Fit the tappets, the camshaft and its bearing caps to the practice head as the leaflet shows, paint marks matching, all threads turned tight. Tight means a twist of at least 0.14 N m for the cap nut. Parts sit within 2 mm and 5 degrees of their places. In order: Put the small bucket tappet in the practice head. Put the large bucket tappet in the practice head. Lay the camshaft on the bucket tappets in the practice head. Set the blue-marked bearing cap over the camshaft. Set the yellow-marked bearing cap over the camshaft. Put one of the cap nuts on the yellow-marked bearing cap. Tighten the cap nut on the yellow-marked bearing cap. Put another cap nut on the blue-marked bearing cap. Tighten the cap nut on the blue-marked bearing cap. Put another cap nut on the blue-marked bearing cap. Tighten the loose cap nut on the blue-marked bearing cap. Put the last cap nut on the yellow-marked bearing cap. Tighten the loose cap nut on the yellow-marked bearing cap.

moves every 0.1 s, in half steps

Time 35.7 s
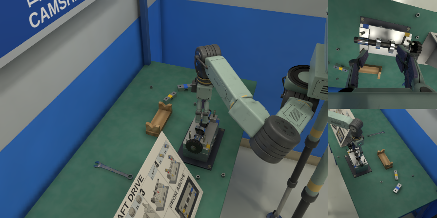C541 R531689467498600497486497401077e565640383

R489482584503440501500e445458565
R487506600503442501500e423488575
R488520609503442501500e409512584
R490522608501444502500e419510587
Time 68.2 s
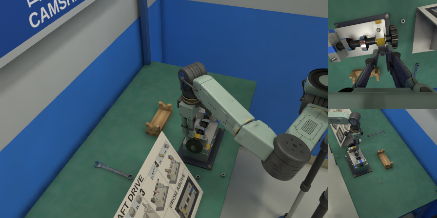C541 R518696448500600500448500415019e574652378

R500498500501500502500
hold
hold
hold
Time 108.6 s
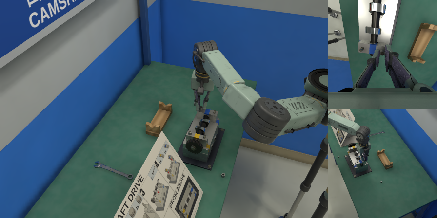C541 R532695481500600500403500524013e563636396

R502502499500502500500
hold
hold
R502500499500548500500
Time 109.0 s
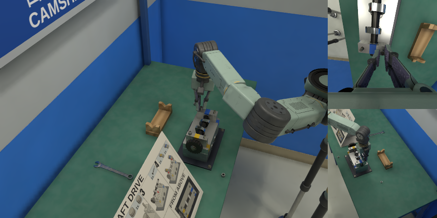C541 R532695481500600500403500524011e563636396

R501500497500596500500e484544494
R499500498500616500500
R499500498500618500500
R499502498500620500500
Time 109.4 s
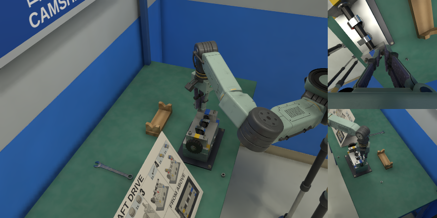C541 R532695481500600500447499585011e559645395

R499502498500620500500
R499502498498616501500e494518502
R499502498498616501500e497508502
R500502500500618500500e502498499
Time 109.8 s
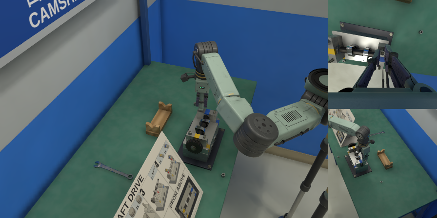C541 R532695481499600500531500595011e558649395

R500502500499616498500e501492502
R500502500498618501500
R500502500500618500500e500500500
R500502500500618500500e502498499
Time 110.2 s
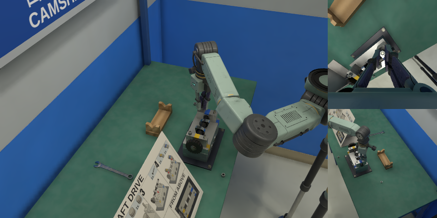C541 R532696481500600500592500540011e558649396

R500502500500618500500e498504501
R500502500498618501500e499498503
R500502500498620501500
R500502500499616498500e501492502
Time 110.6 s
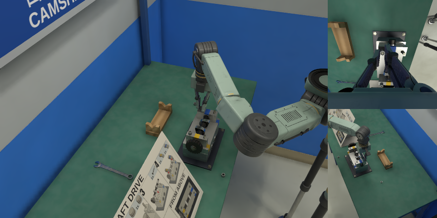C541 R532696481499600500589501455011e557650396

R500502500499616498500
R502502499500618500500e500500500
R502502499500618500500e502496499
R502502499498620501500
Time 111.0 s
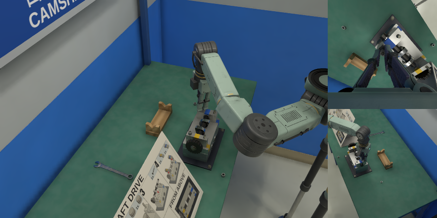C541 R532696481500600500524500403011e558649396

R502502499498616501500e500500500
R502502499500618500500e502498499
R502502499500616500500
R502502499499596498500
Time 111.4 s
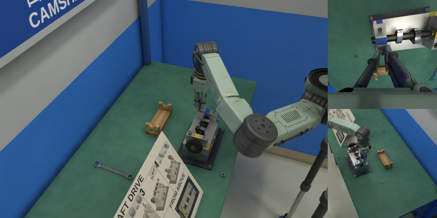C541 R532696481500600501442500418011e557651396

R502500499499568498510
R502500499500538500508
hold
hold
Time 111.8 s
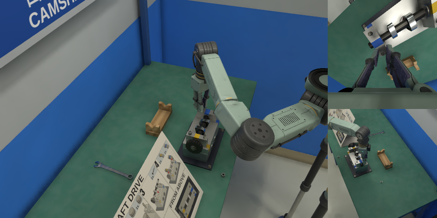C541 R532696481500600500419500441019e556654396

hold
hold
R498500501500454500500
R497500499500406500500
R499500498500386500500
